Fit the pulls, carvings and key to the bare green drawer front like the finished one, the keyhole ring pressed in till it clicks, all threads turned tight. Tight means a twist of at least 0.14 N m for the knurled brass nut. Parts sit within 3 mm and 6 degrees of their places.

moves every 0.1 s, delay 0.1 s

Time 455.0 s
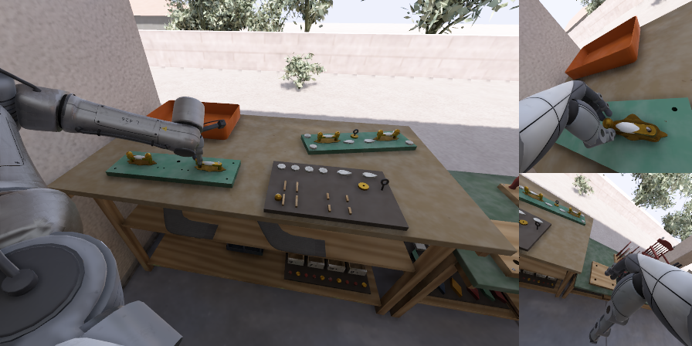C539 R652554270500600500549500587103t509490633i525612635m507613635r489613631e610485166 L444603401500600500547500412024t515470634i526430636m507429635r489457571e385525329 E529539

hold
Lt500498500i500502500m500501500
Lt501495500i500506500m500505500
hold
Lt501496500i500506500m500505500
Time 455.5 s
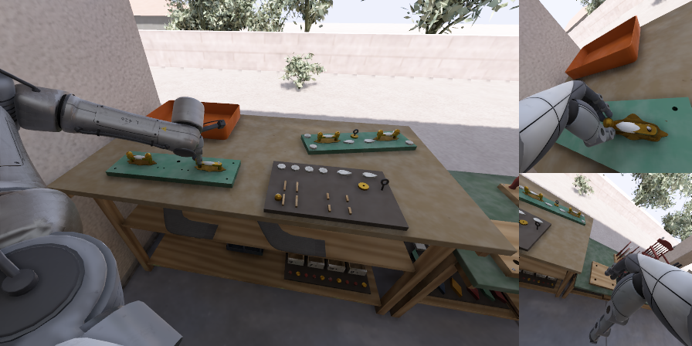C539 R652554270500600500549500587103t509490633i525612635m507613635r489613631e610485166 L444603401500600500547500412016t516466634i526434636m507433635r489457571e385525329 E529539

Lt501496500i500501499m500505500
Lt500500499i500502499m500501500
Lt501489497i498507498m500505498r500500499
Lt502480493i498512496m500509495r500500497
Lt502479493i498512496m499510495
Lt502479492r500500497
Lt502479493r500500497
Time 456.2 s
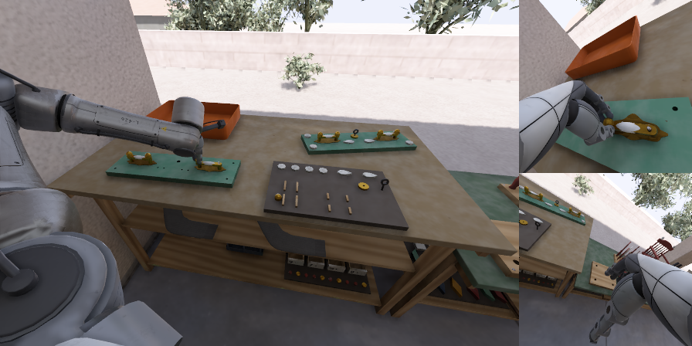C539 R652554270500600500549500587103t509490633i525612635m507613635r489613631e610485166 L444603401500600500547500412011t516463634i526437635m506436635r489457568e385525329 E529539

Lt502480493m500509496r500500497
Lt502480493r500500497
Lt502480493r500499497
L500499499500502500500t502480493r500499497
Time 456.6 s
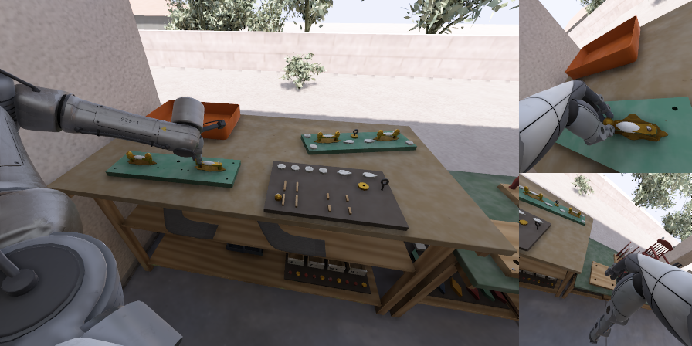C539 R652554270500600500549500587103t509490633i525612635m507613635r489613631e610485166 L444603401500600500547500412011t516463634i526437635m506436635r489456564e385525329 E529539

L500499499500512500500t501480493r500499497
L500499500500523500500t501480493r500499498
L499499499500528500500t501480492r500499499
L499499499500530500500t502477491i497512496m500510496r500498499
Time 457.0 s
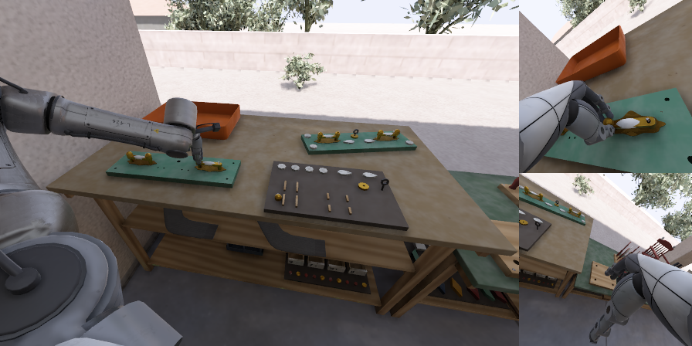C539 R652554270500600500549500587103t509490633i525612635m507613635r489613631e610485166 L444603401499600500521500402010t516463634i526437635m506437635r489455561e381525324 E529539

L500499500500530500500t502474490i497515495m500511495
L501499500500528499500t503471488i496517493m500511494
L502499500501518499500t503471488i496518493
Lt502471487i496519492m501507496
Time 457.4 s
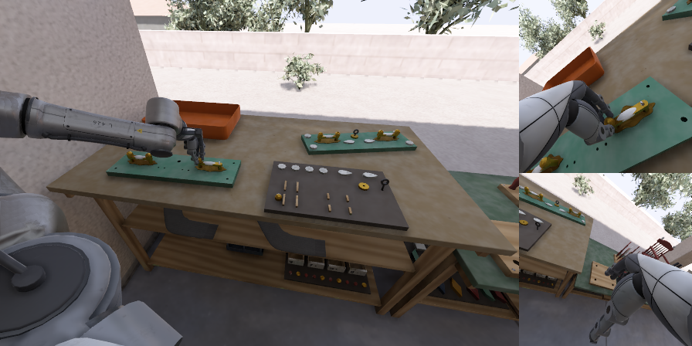C539 R652554270500600500549500587103t509490633i525612635m507613635r489613631e610485167 L444603401499600501484500401009t516463634i526435636m505441633r489453560e377524318 E529539

L502498499500502500500t502471487
Lt502471487
Lt502472488
Lt502472488i496520492m499506497
Lt502472488
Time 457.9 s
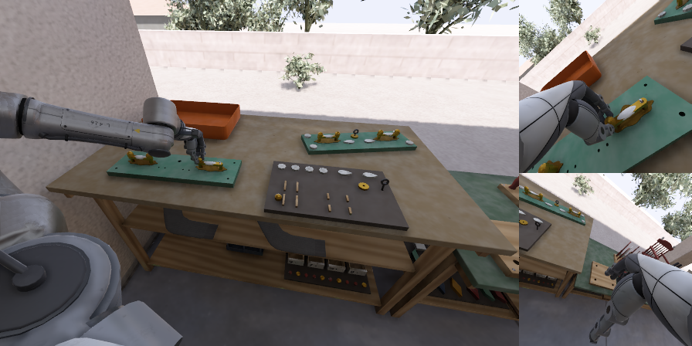C539 R652554270500600500549500587103t509490633i525612635m507613635r489613631e610485166 L444603401499600501482500402009t516462633i526434636m507440633r489453560e377524318 E529539

Lt501478492i497516495m500505498
Lt500493498i499506499m501501500
Lt500501500i501500500m501499500
Li500500499
Li500499499m500499499
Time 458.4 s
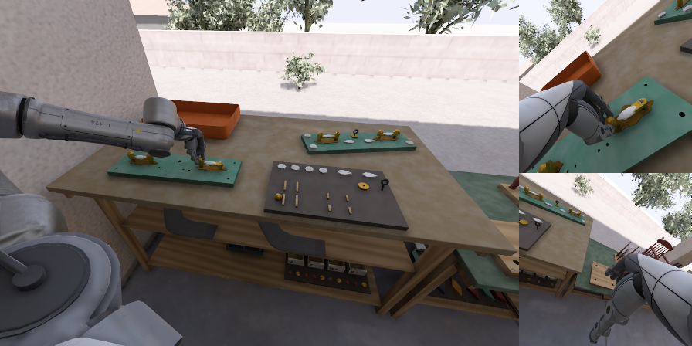C539 R652554270500600500549500587103t509490633i525612635m507613635r489613631e610485166 L444603401500600501483500402012t516464634i527433637m507439634r489453560e377524318 E529539

Lt500501500
Lt500503500i499497500m500497500
Lt499506500i499495500m500492501r500501503
Lt499504500i499497499m500490501r500501506
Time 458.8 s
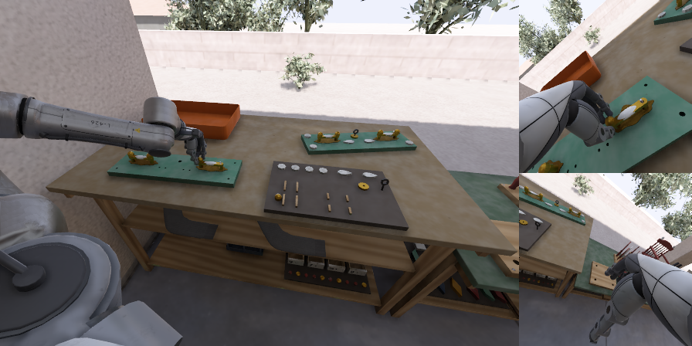C539 R652554270500600500549500587103t509490633i525612635m507613635r489613631e610485166 L444603401499600500482500402019t516467634i526429636m507435634r489454561e377524318 E529539

Lm500493501r500501506
Li500501500m500498501r500501506
Lr500502505
L500499499500499500500
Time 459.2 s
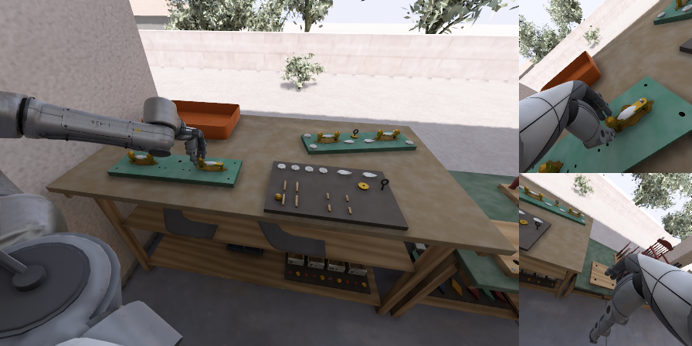C539 R652554270500600500549500587103t509490633i525612635m507613635r489613631e610485166 L444603401499600500482500402025t515470634i526429636m507429635r489456569e377524318 E529539

L500499499500495500500r500501502
L501498500500490500500
L501498500500482500500
L500499499500474500500
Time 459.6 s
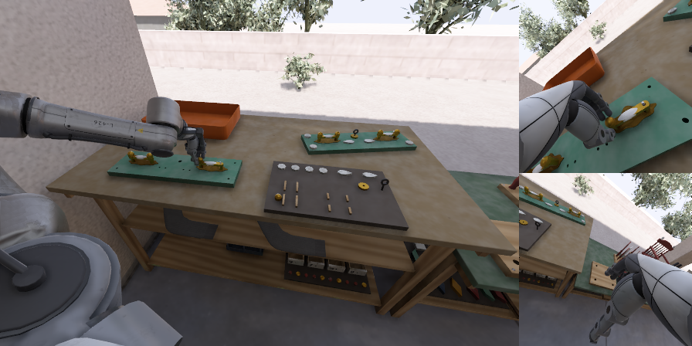C539 R652554270500600500549500587103t509490633i525612635m507613635r489613631e610485166 L444602401500600500498500400024t515470634i526429636m507429635r489457571e378524320 E529539

L500499499500471500500e514501518
L500499499500472500500
L501499499500477501500
L501500498500483501500
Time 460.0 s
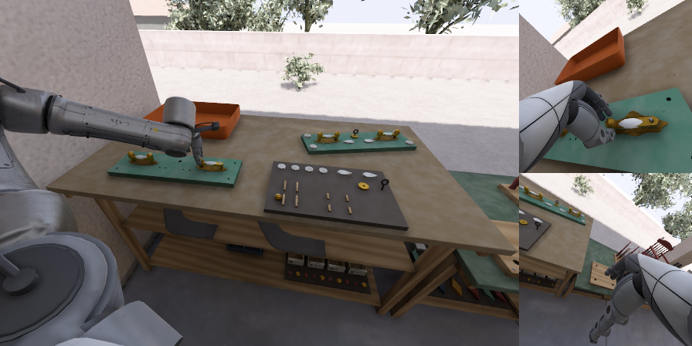C539 R652555270500600500549500587103t509490633i525612635m507613635r489613631e610485166 L444603401500600500536500407024t515470634i526429636m507429635r489457571e383525327 E529539

L501499499500489501500
L500499499500494500500
L500499499500497500500
hold
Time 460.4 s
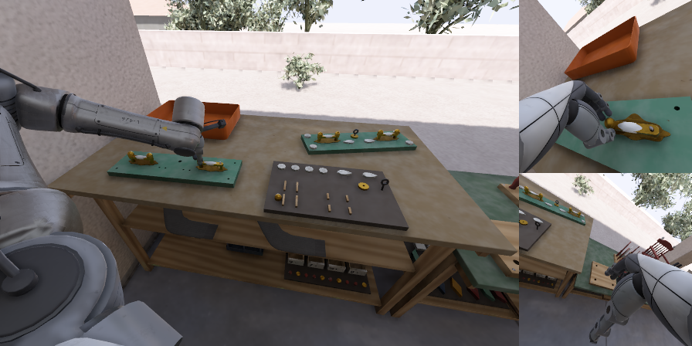C539 R652554270500600500549500587103t509490633i525612635m507613635r489613631e610485166 L444603401500600500547500412024t515470634i526429636m507429635r489457571e385525329 E529539

hold
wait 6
L501499499
L502499499
hold
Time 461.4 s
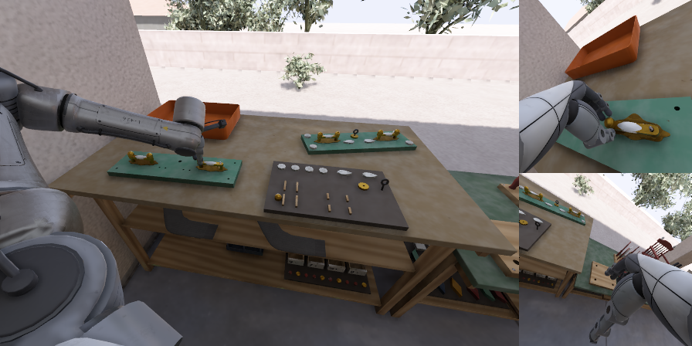C539 R652554270500600500549500587103t509490633i525612635m507613635r489613631e610485166 L445603401500600500547500412024t515470634i526429636m507429635r489457571e386525330 E529539

hold
L500499500
hold
L500499499i500503500m500502500
